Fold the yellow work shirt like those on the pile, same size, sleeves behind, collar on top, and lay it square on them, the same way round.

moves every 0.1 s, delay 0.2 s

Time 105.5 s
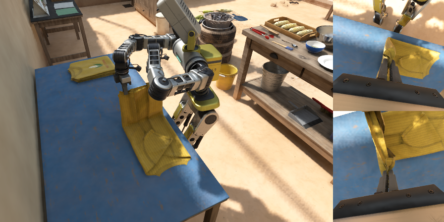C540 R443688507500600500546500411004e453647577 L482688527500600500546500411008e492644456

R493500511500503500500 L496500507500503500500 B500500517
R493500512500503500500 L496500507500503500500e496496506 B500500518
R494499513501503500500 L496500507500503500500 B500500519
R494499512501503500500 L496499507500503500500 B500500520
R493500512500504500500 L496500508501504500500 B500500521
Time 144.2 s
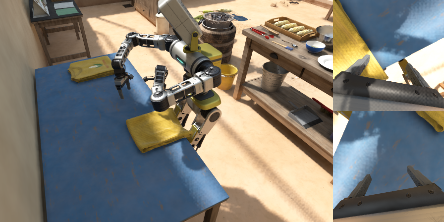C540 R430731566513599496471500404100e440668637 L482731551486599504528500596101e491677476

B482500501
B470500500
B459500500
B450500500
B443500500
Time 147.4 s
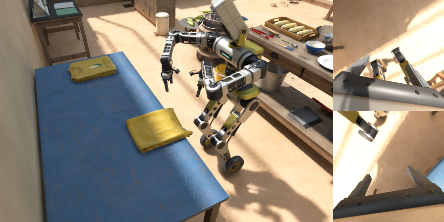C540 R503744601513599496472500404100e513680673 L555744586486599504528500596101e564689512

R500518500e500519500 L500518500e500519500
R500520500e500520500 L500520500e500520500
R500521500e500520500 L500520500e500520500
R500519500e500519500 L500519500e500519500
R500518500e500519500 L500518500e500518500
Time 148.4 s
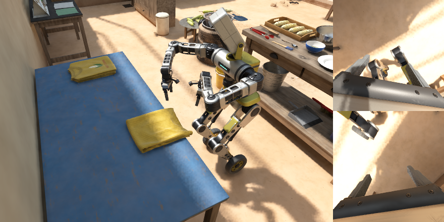C540 R503764601513599496472500404100e513700673 L555763586486599504528500596101e564709512

hold
hold
R501500499499501500500 L499500495500501501500
R501499498499503500500 L497499489499503501500
R501498496498505501500 L496497483499505502500
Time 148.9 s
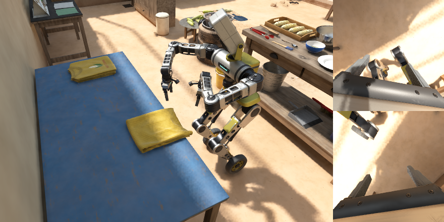C540 R503764601513599496472500404100e513700673 L555763586486599504528500596101e564709512

R502497495497506501500 L495497478499507502500
R503496494497508501500 L493496472498508503500
R503495492496509502500 L491496467497510504500
R503495491495510502500 L490495464497511504500
R503495491495511502500 L491495463497511504500
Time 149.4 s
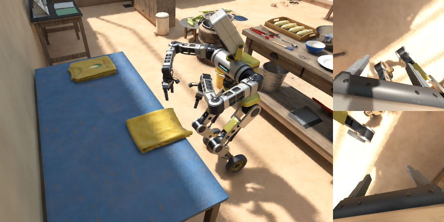C540 R504762599511599492464496407100e514700674 L553762578484599504536503593101e568706502

R503495491495511502500 L491495464497511504500
R504495490495510501500 L491495465497511504500
R504495490495510501500 L491495466498511505500
R504495490495511502500 L492495467498511505500
R504496489495511502500 L493496469497511504500
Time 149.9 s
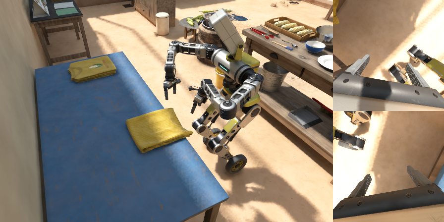C540 R506759594505598480446486417100e514700676 L548759557476597502556512582101e581700486

R503496489495511502500 L492496470497511504500
R503496489495510502500 L493496471497511504500
R504496490496510501500 L495496472497512505500
R505497489495511501500 L495497475497512505500
R504497489495511502500 L496497476497511504500
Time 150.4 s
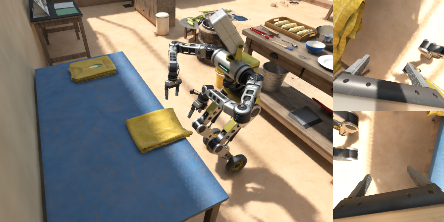C540 R508757588496596471431477432100e514700676 L544757540469595504570520568101e597697476

R504497489495511502500 L497497478497511504500
R504497488495511502500 L498497479497511504500
R504498488495510502500 L499498482497511504500e522494493
R503498489495509502500 L499498484498510505500
R504498489496506504500 L500498485497507506500
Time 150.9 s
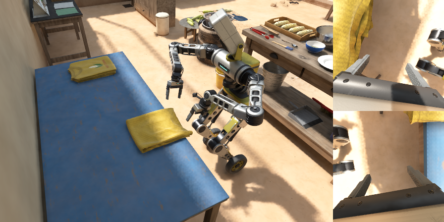C540 R510755582487593465419469450100e513702674 L542755527462592507581530550101e610696470

R504498488497502506500 L501499485497503506500
R504499487497500507500e495499489 L501499485497500507500
R503499487496500507500e496500489 L501498485496499507500
R504498487496500507500 L501498486496500507500
R505498487497500507500 L500498486497500507500
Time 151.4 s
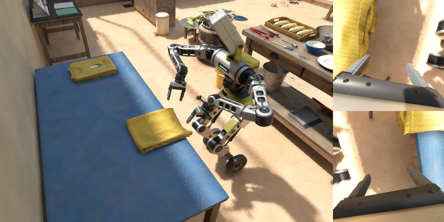C540 R512754577477589460418460459100e512703669 L542754520454589507583540540101e621695468

R504498486497500507500 L501499486497500507500
R504498485496500507500 L501499487496500507500
R504498485496500507500 L501498488496500507500
R504498485497500507500 L501498488497500507500
R504499485497500507500 L501498489497500507500
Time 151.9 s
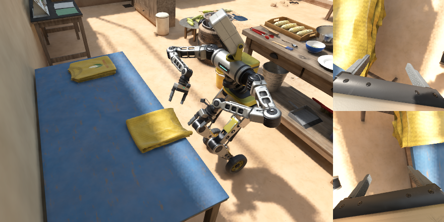C540 R514753569465582454424447462100e510706662 L542753512443582501576553537101e630696468

R505499484496500507500 L501498490496500507500
R505498484496500507500 L500498490496499507500
R505498484497500507500 L500499490497499507500
R504498484497500507500 L500499492497500507500
R504498483496500507500 L501498493497500507500
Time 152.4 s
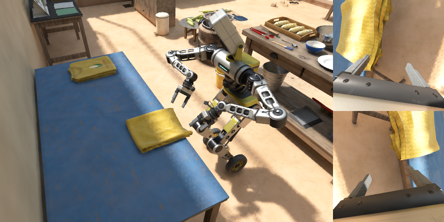C540 R517752560454573449433434467100e508710652 L542752506431573495567566533101e638698468

R505499484496500506500 L501498494497500507500
R505499485497500506500 L501499495497500506500
R504499486498500506500 L500499496497500505500
R503499488498500505500e500499485 L500499497497500504500
R502499492498500503500e499492488 L500499498498500503500
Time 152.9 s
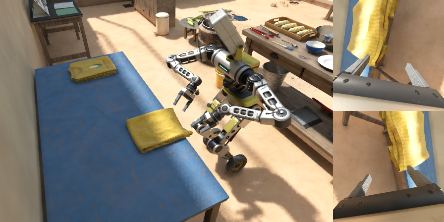C540 R519751551446563445441424471100e509714641 L543751502423563491558576529101e644699469

R501499494498500502500e497487490 L500499499499500503500e506505502
R501500497e498490494
hold
hold
hold
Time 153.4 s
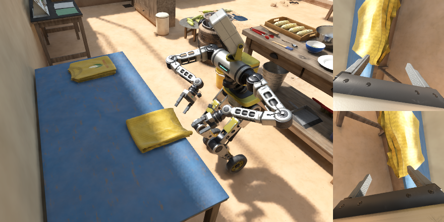C540 R520751547442558443446420474100e508710635 L543751501419558489554580527101e646700470

R499501499 L499501499
R497502499500500500503 L498502499
R496503498 L496504498
R495504498e499495499 L495505497500500500504
R493505497e499493498 L493505497e497507499
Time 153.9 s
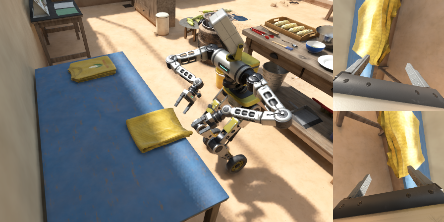C540 R520751547442558443446420474102e508710635 L542751501419558489554580527101e646700470

R492505496500500500504e499495499 L492505496
R492505496 L492505496
R492504495 L491504496500500500504
R491503496 L491503495
R491502495500500500503 L491502495
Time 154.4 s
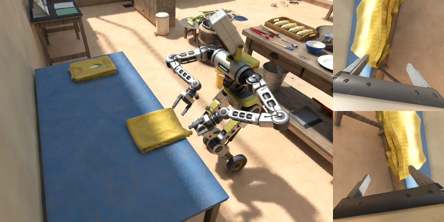C540 R516754545442558443446420474107e508708635 L539754499419558489554580527105e643703470

R490501495 L491501495
R490500495 L490500495
R489500495 L490500495
R489500495 L490500495
R489500495 L489500495
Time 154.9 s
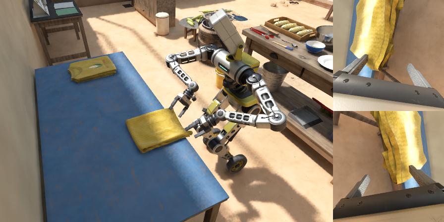C540 R511755542442558443446420474110e508708635 L533755496419558489554580527109e639704469

R489500495 L488499495
R489500494 L488499494
R489499494 L488499494
R488499494 L488500494
R487499494e499493498 L488499494
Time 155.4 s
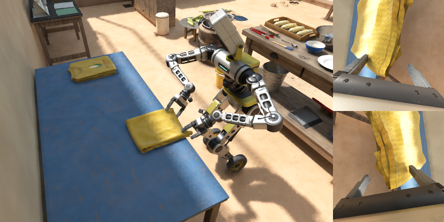C540 R505755539442558443446420474110e507707635 L527755493419558489554580527109e635705469

R488499494e499493498 L489499494
R490498495e500497498 L490499495
R493499496 L492499496
R495500497 L494499497
hold
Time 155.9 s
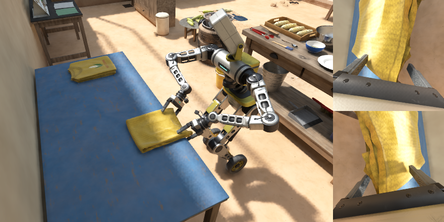C540 R498754536442558443446420474110e507705634 L521754490419558489554580527109e630705469

hold
L500500500
R500500500
R500499500500500500494 L500500500500500500496
R500495500500500501500 L501496500
R501491500500500502495 L501491501499500501493
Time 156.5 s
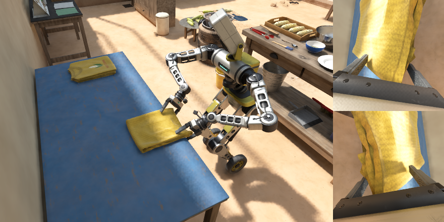C540 R497754536442558443446420474110e507705634 L520754490419558489554580527109e629705469

R502489501499500502500 L502489501499500502500
R502490501499500501494 L502490501499500502494
R502491501499500501500 L502491500499500502500
R502492501499500502494 L502492501499500502495
R502493501499500502500 L502493501
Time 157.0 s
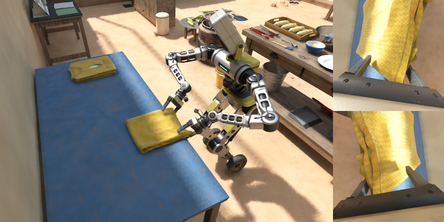C540 R498751536441557442447419474093e507704634 L520751490418557489553581526092e630704469

R502494501499500502494 L502494501499500501494
R502496501 L502496501499500502500
R503498502500500501491 L503498502499500502490
R503499502500500502500 L504499502
R504500502499500502489 L504499502500500501489
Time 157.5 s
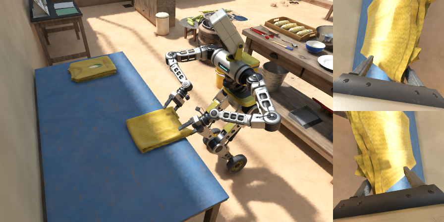C540 R499747536439554441450417476081e507703635 L521747490417554487550583524081e632704469

R505500502 L504500502500500501500
R505501503499500501489 L505501503499500502489
R504501502e499494499 L505501502
R504502502500500501490e499489496 L504501501499500501490
R503501501500500501500e499486495 L502501501
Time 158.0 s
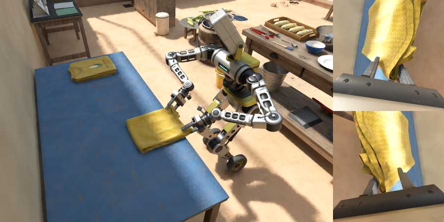C540 R501746537438552441452415476050e507704635 L523746491415552487548584524050e635704469

R501502500500500501491e500489494 L501502501500500501490
R500502500e500492496 L500503501500500501490
R500503500500500500491e500492496 L500503500500500500490
R500503500e500490496 L500503500500500500490
R499503500500500500490e500492497 L500503500500500500490
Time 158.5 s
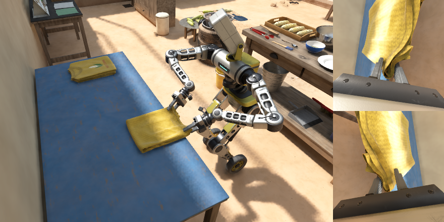C540 R502747538437550440454414477031e507698633 L525747492414550487546586523030e636705469

R499503500e500493496 L500504500500500500490e501506501
R500504500500500500494e501494496 L500504500500500499495e502508501
R501502500500500500494e501494496 L501503500500500499495e502506501
R501504501e501496497 L501506501e501505501
L501505501501500499500
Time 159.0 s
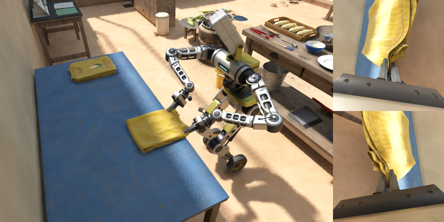C540 R502749538437549440454414477008e507694631 L525748492414549486546586522007e636707469

hold
hold
hold
R501501500501500498500 L501503500
R501499500 L501501500502500497500
R500497500502500497500 L500498500502500496500
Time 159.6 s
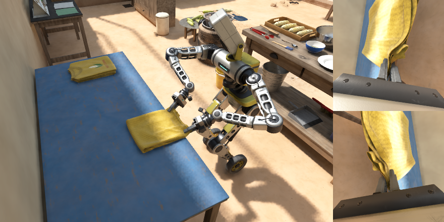C540 R502749538437549440455414478008e507693630 L525748492414549486545586522007e636708470

R499493500502500496500 L500495500502500495500
R498490500503500495500 L499491499502500495500
R498488499503500495500 L498489499503500495500
R497487499503500495500 L498488498503500494500
R497488499503500494500 L498488498503500493500
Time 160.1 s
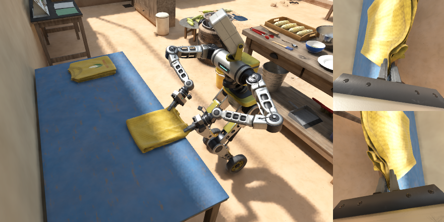C540 R502746538440554442450417475008e507689631 L525746492417554488550583525007e635706469

R497488499503500493500 L497488498503500493500
R497488498504500492500 L497488498504500492500
R496489499504500492500e503483501 L497488498504500492500
R497488499504500492500 L496488498504500492500
R497488498504500493500 L496488498503500492500
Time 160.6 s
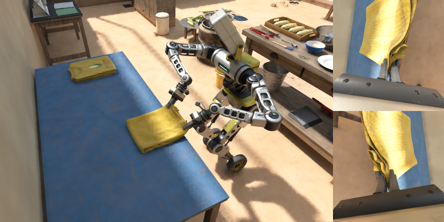C540 R500740537446563445441424471008e507682633 L523740491423563491559576529007e632702468

R496488498503500493500 L496488498503500493500
R495488498503500492500 L496488497504500493500
R495488498504500492500 L496488497504500492500
R495488498504500492500 L495488497504500492500
R495489498504500493500 L495489498504500493500
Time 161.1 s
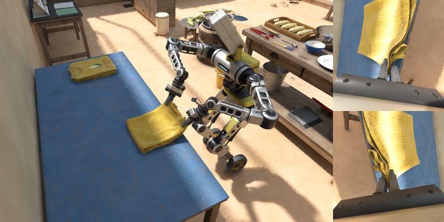C540 R498733537457575450430437466008e509676633 L521733490434575496570563534007e625699468

R494488498504500493500 L494488497503500493500e485489501
R494488497504500493500 L494488496503500492500e483490502
R494488497503500492500e501499496 L494488497503500492500e482492503
R494489497504500492500e502499493 L494490497504500492500
R494490498504500493500e502498492 L494490497503499493500
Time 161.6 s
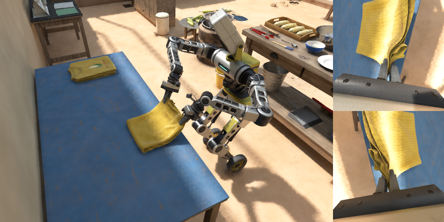C540 R495727535468584456423450462008e510673631 L518727488445584502578550538007e617694469

R494491497503500495500 L495491497503499495500
R496494498502500496500 L496493498502500496500
R498496499501500497500 L497495498501500497500
L499497499501500498500
R499499500
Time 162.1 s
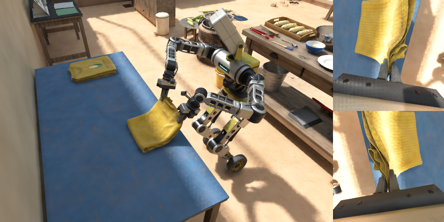C540 R492722534478589460417461459008e511672627 L515722487455589507583539541007e609691471

hold
hold
hold
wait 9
R500498500501500499500 L500498500
R500496500501500498500 L500496500501500499500
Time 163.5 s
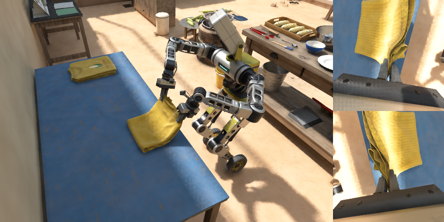C540 R492721534479589460417462459008e511673627 L515721487456590507583537541007e608691471

R499493500500500497500 L499493499502500498500
R499491500500500497500 L499491499502501498500
R498490500500500497500 L499490500503501498500
R499490500500499496500 L500490500503500498500
R499489500500499496500 L499489499503500498500
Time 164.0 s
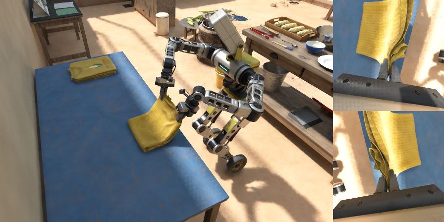C540 R491718533482590461416466459008e511672627 L515718486458590510584534541007e606690472

R499489500500500496500 L499489499503500497500
R499489500501500497500 L499489499503501497500
R499489500500500496500 L499489499502501498500
R499489500500499496500 L499489499503500498500
R498490500500499496500 L499489499503500497500
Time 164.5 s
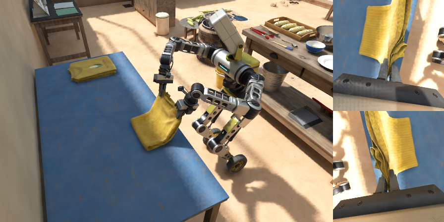C540 R491713533488591461414471458008e511671625 L514713486462591515586529542007e603687473

R499490500500500496500 L499489499503501497500
R499489500500500497500 L499489499503501498500
R499489500501499497500 L499489499503500498500
R498489500501499496500 L500489499502500498500
R498489500500500496500 L499490499502500498500
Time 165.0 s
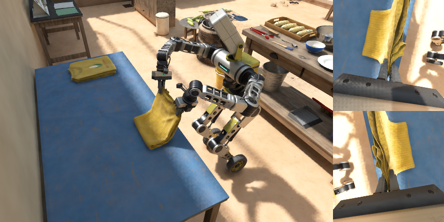C540 R490706533495592461413477457008e512670623 L513706485466592521588522543007e599684475

R499490500500500497500 L499491499502500498500
R499493500500500498500 L499492499502500498500
R499495500500500498500 L500494499
L500497499501500499500
hold
